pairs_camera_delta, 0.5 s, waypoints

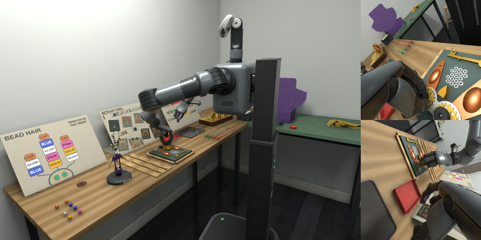R -14 2 1650, -35 82 45, -41 29 -86, 29, tips 17 15 108, 27 77 109, 6 44 74, -13 40 67. L -88 142 1404, 3 96 29, -86 17 -47, 17, tips 17 -31 123, 25 -65 124, 6 -64 124, -13 -42 57. Base. Camera 1378, -4 -96 -28

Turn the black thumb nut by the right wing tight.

R: position x=+0 y=+0 z=+0 grip=-1 thumb thumb_x=+0 thumb_y=+0 thumb_z=+0 index index_x=+0 index_y=+0 index_z=+0 middle middle_x=+0 middle_y=-1 middle_z=-1 ring ring_x=+0 ring_y=+0 ring_z=+0 | L: position x=-1 y=-1 z=+3 rotation rx=+1.5 ry=+64.1 rz=+18.7 grip=-15 thumb thumb_x=-1 thumb_y=-9 thumb_z=-3 index index_x=-1 index_y=+7 index_z=-2 middle middle_x=+0 middle_y=+5 middle_z=-2 ring ring_x=+0 ring_y=-1 ring_z=-1 | base forward=+0 left=+0 turn_left=+0.0
